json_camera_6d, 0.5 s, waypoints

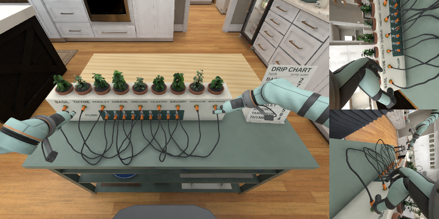R 241 10 613, -8 23 97, -98 14 -11, 26, tips 15 12 92, 13 66 92, 5 36 59. L -373 53 519, -58 28 77, -45 68 -58, 33, tips 13 -8 92, 13 -70 93, 5 -36 62. Base. Head 0 45. Camera 1415, 0 -65 -76
{"right": {"position": [0.241, 0.010, 0.613], "rotation": [0.166, 0.963, -0.210, -0.983, 0.145, -0.113], "gripper": 0.026, "thumb": [0.015, 0.012, 0.092], "index": [0.013, 0.066, 0.092], "middle": [0.005, 0.036, 0.059]}, "left": {"position": [-0.373, 0.053, 0.519], "rotation": [0.683, 0.681, 0.265, -0.448, 0.677, -0.584], "gripper": 0.033, "thumb": [0.013, -0.008, 0.092], "index": [0.013, -0.070, 0.093], "middle": [0.005, -0.036, 0.062]}, "base": [0.000, 0.000, 0.000], "head": [0.000, 0.778]}

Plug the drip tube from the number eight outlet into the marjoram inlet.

{"right": {"position": [0.242, 0.044, 0.527], "rotation": [0.167, 0.962, -0.216, -0.982, 0.143, -0.121], "gripper": 0.032, "thumb": [0.013, 0.008, 0.092], "index": [0.013, 0.071, 0.092], "middle": [0.005, 0.036, 0.062]}, "left": {"position": [-0.373, 0.054, 0.520], "rotation": [0.683, 0.681, 0.265, -0.447, 0.677, -0.585], "gripper": 0.033, "thumb": [0.013, -0.008, 0.092], "index": [0.013, -0.070, 0.092], "middle": [0.005, -0.036, 0.062]}, "base": [0.000, 0.000, 0.000], "head": [-0.001, 0.777]}
